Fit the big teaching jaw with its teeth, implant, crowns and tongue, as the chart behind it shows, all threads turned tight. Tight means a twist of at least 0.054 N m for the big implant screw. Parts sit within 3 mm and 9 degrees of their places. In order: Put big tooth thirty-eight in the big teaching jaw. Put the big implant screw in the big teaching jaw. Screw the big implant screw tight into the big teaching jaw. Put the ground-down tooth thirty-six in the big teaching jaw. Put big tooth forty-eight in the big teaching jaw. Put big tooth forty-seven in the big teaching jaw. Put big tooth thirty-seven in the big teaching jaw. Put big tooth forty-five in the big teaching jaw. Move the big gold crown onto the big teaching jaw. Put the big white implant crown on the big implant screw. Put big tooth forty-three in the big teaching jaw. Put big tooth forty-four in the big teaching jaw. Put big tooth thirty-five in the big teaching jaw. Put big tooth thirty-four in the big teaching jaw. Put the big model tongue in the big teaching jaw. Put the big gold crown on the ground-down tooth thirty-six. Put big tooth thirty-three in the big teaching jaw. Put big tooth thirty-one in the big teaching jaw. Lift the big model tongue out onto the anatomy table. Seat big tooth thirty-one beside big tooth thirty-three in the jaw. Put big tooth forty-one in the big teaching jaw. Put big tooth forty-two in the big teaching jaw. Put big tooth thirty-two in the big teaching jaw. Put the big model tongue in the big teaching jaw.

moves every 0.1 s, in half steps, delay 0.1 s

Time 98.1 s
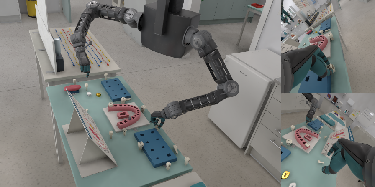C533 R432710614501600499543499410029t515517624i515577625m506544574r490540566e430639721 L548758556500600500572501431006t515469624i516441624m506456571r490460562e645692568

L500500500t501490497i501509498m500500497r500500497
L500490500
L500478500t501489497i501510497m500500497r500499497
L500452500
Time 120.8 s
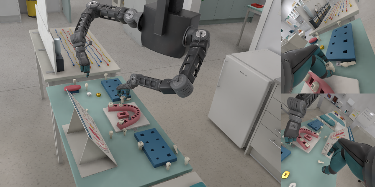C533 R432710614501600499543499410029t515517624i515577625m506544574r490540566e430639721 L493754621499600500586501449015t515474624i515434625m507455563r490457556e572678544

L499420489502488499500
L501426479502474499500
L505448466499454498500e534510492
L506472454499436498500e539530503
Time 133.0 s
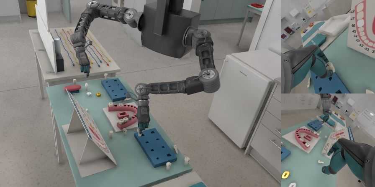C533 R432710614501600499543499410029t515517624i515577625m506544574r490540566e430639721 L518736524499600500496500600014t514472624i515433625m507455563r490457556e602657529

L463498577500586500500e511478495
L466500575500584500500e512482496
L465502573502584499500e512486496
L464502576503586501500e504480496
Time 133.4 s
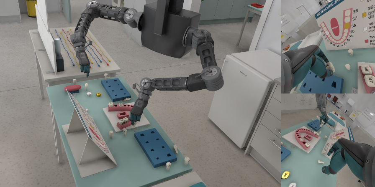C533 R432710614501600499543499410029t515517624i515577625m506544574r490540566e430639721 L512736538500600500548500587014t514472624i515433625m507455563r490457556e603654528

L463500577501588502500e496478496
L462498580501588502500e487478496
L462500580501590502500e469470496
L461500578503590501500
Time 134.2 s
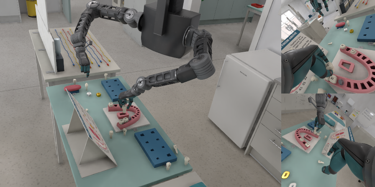C533 R432710614501600499543499410029t515517624i515577625m506544574r490540566e430639721 L496736572500600500597500476014t514472624i515433625m507455563r490457556e587638527

L472498548503556501500
L475496539501546502500
L482498531500536500500e419450561
L491500527499530498500e454482537
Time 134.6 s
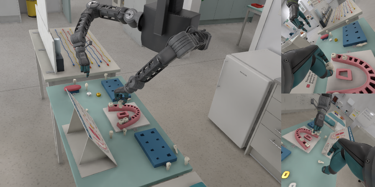C533 R431710614500600499543499410029t515517624i515577625m506544574r490540566e430639721 L491736581499600501580501441014t514472624i515433625m507455563r490457556e560618540

L492502524499528498500e468496525
L488500524499528498500e470498524
L488500526499528498500
L486500530500532500500e469502527
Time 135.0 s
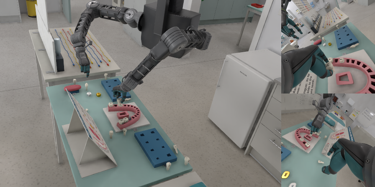C533 R432710614501600499543499410029t515517624i515577625m506544574r490540566e430639721 L488736587500600500564500423014t514472624i515433625m507455563r490457556e549615548

L479502547500550500500e457518535
L472506559500566500500e452534538
L475518553500558500500e458544532
L484528535500540500500e471548522
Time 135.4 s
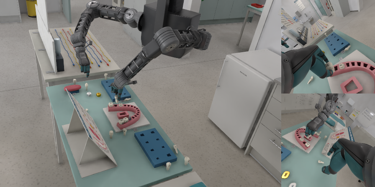C533 R432710614500600499543499410029t515517624i515577625m506544574r490540566e430639721 L484737597500600500533500406014t514472624i515433625m507455563r490457556e543619553

L494536519500524500500e486548507
L497538508e497548495
L499530503500502500500e501538493
L499520498e504524494
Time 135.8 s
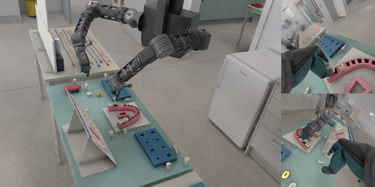C533 R432710614500600499543499410029t515517624i515577625m506544574r490540566e430639721 L482745600500600500519500402014t514472624i515433625m507455563r490457556e539629555

hold
L500502500
L500500500
hold
hold
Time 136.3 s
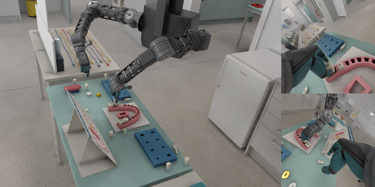C533 R432710614501600499543499410029t515517624i515577625m506544574r490540566e430639721 L482747600500600500519500402014t514472624i515433625m507455563r490457556e539632555

L501504502501500502500
L503508501503500501500e512514487
L503510501503500501500e511522486
L500510500e507518492
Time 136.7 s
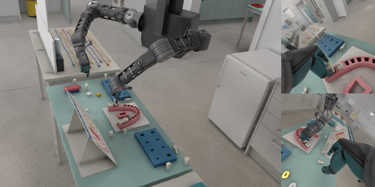C533 R432710614501600499543499410029t515517624i515577625m506544574r490540566e430639721 L483748600499600502519502402014t514472624i515433625m507455563r490457556e540635553

L500510500e504516496
L500512500e504518496
L500510500e504516496
L499510498e504516496
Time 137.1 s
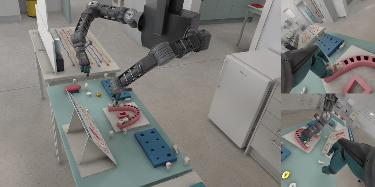C533 R432710614501600499543499410029t515517624i515577625m506544574r490540566e430639721 L482750600499600502519502402014t514472624i515433625m507455563r490457556e541638552

L500510500e503518496
L502508499e503516496
L500510500e502512499
L500510500e504512498
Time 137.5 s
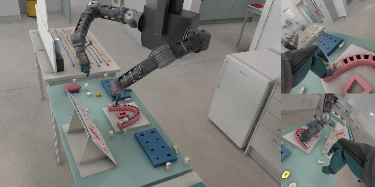C533 R432710614501600499543499410029t515517624i515577625m506544574r490540566e430639721 L482752600499600502519502402014t514472624i515433625m507455563r490457556e542641551

L500512500e502518499
L500512500e505516497
L502512499e504516498
L502510499e505514497
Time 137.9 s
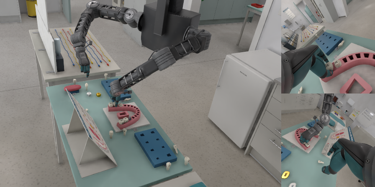C533 R432710614501600499543499410029t515517624i515577625m506544574r490540566e430639721 L482755601499600502519502402014t514472624i515433625m507455563r490457556e543645551

L500510500e505516497
L500510500e505518497
L502500499e500498500
L502498499
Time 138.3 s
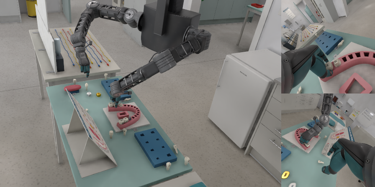C533 R432710614501600499543499410029t515517624i515577625m506544574r490540566e430639721 L482755600499600502519502402013t514472624i515433625m507455563r490457556e544647550

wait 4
Lt501491498i502510498
Lt501497499i501504499
Lt500501500i500499500
Lt500503500i500497500
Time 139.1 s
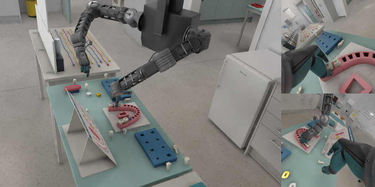C533 R432710614501600499543499410029t515517624i515577625m506544574r490540566e430639721 L482755600499600502519502402015t514473624i515432625m507455563r490457556e544646551

Lt500504500i500495500
Lt500506500i500495500m500501505r500501504
Li500497500m500502507r500502506
Lt501503500m500501507r500502508
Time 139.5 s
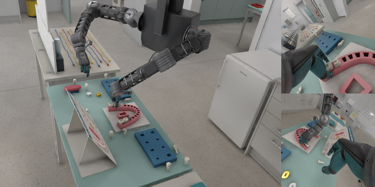C533 R432710614501600499543499410029t515517624i515577625m506544574r490540566e430639721 L482755600499600502519502402022t514478624i515427625m507456566r490458558e544646551

Lm500500506
L500490500r500500504
L500476500m500499503e510492488
L505458497500504500500e520486478
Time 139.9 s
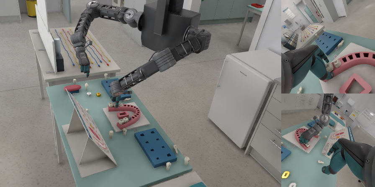C533 R432710614501600499543499410029t515517624i515577625m506544574r490540566e430639721 L482754600499600502519502402024t515480624i515426625m507457573r490460565e544645551

L513448491501508502500t500503500i500497500e533482468
L533448477503518505500e553492453
L559458461505532509500e576510442
L587474445506550512500e597532440
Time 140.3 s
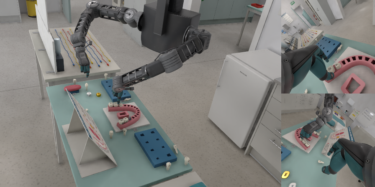C533 R432710614501600499543499410029t515517624i515577625m506544574r490540566e430639721 L489742596495600504505504400028t515482624i515423625m507456574r490459566e555643540

L606492431507562514500e604538448
L612504425510566515500e594522459
L613508427513566513500e575510471
L613508427515568512500e567504477
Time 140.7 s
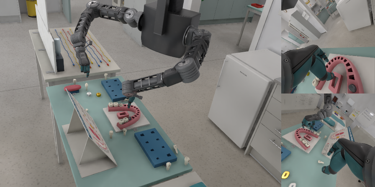C533 R432710614501600499543499410029t515517624i515577625m506544574r490540566e430639721 L511741582487598514459508409028t515483624i515423625m507456574r490459566e575648531

L616508424517570512500e563500482
L619508420520572508500e554498486
L617508421521572505500e546494490
L612506424520570504500e537492493
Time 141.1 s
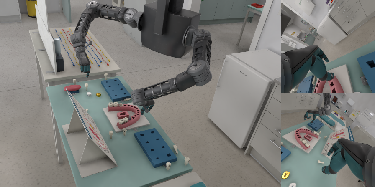C533 R432710614501600499543499410029t515517624i515577625m506544574r490540566e430639721 L536743566491594533419512442028t515483624i515423625m507456574r490459566e588648528

L606506426519568502500e529490495
L608506425520568499500e527490495
L612508424521570496500e525490496
L613508423521572492500e519490497
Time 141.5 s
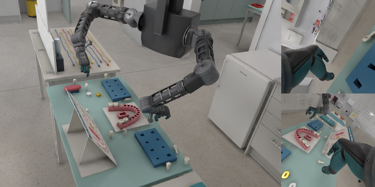C533 R432710614501600499543499410029t515517624i515577625m506544574r490540566e430639721 L559744551509588546402516490028t515483624i515423625m507456574r490459566e595645527

L610506424520572490500e519486497
L598506433516564492500e530494498
L584506444513554491500e536506500
L563504461510540493500
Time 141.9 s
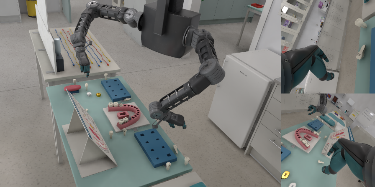C533 R432710614501600499543499410029t515517624i515577625m506544574r490540566e430639721 L581745536535582546409519536028t515483624i515423625m507456574r490459566e602644527

L541504475506526495500
L520502486503514496500
hold
hold
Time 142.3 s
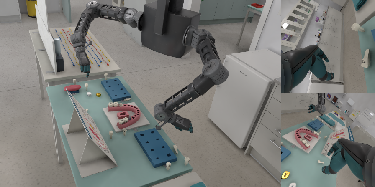C533 R432710614501600499543499410029t515517624i515577625m506544574r490540566e430639721 L587745533543579544414520548028t515483624i515423625m507456574r490459566e604644527

hold
L503500496498492501500
L503500492496482502500
L505500484495464503500
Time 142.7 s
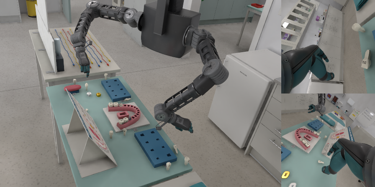C533 R432710614501600499543499410029t515517624i515577625m506544574r490540566e430639721 L587745532541580544413520544028t515483624i515423625m507456574r490459566e604644527

L506500477494448505500
L508500471491434505500
L510500470491426505500
L509500469488420504500
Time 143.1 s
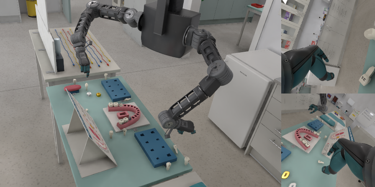C533 R432710614501600499543499410029t515517624i515577625m506544574r490540566e430639721 L587745527519583552402519505028t515483624i515423625m507456574r490459566e610645527

L509500469487418502500
L507500470487420500500e537502506
L506500472487424497500
L504500473489424496500
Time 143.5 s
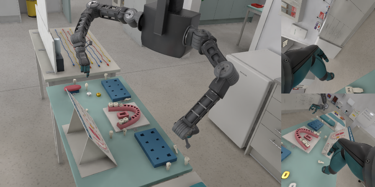C533 R432710614501600499543499410029t515517624i515577625m506544574r490540566e430639721 L587746521488588546416516448028t515483624i515423625m507456574r490459566e619646529

L505500475489426496500
L506500477490430494500e552508519
L504500480493438495500
L502500486496456496500
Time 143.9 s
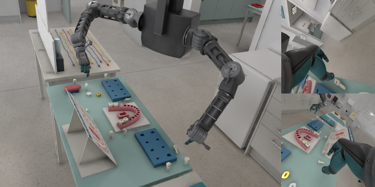C533 R432710614501600499543499410029t515517624i515577625m506544574r490540566e430639721 L588746514471591529455514412028t515483624i515423625m507456574r490459566e629647532

L500500491496474497500
L500500496
L502500499500496500500
hold
